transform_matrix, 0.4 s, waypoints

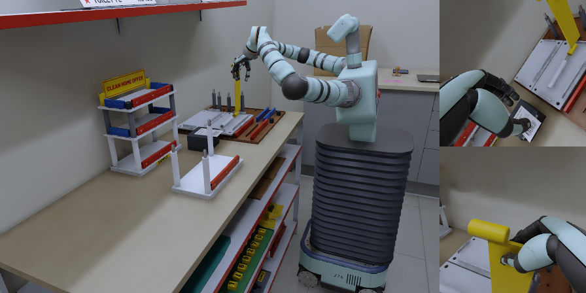R 638 -5 1159, 6 66 -75, 100 -2 6, 0, tips 13 34 104, 18 44 105, 3 45 105. L 481 303 1194, 0 -1 -100, -96 26 -1, 31, tips 13 -18 104, 18 -61 105, 3 -62 106. Base. Camera -64 1627 1507, 41 -82 -40, -90 -43 -5
right matrix: -0.023 0.998 0.061 0.638 0.754 -0.023 0.656 -0.005 0.656 0.061 -0.752 1.159; gripper: 0.000; thumb: 0.013 0.034 0.104; index: 0.018 0.044 0.105; middle: 0.003 0.045 0.105
left matrix: -0.262 -0.965 0.004 0.481 -0.965 0.262 -0.008 0.303 0.007 -0.006 -1.000 1.194; gripper: 0.031; thumb: 0.013 -0.018 0.104; index: 0.018 -0.061 0.105; middle: 0.003 -0.062 0.106
base: 0.000 0.000 0.000

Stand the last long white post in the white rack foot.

right matrix: -0.023 0.998 0.060 0.637 0.754 -0.023 0.656 -0.006 0.656 0.060 -0.752 1.174; thumb: 0.020 0.076 0.073; index: 0.015 0.009 0.076; middle: 0.005 0.029 0.096
left matrix: -0.263 -0.965 0.005 0.482 -0.965 0.262 -0.008 0.303 0.006 -0.006 -1.000 1.194
